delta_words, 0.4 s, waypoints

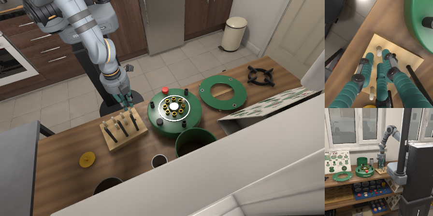R -218 587 437, 1 100 0, 98 -1 19, 21. Base. Camera 687, -7 82 57, 100 9 0

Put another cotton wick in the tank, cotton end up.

R right 1 down 36 away 1 tipaway 0 B500500500
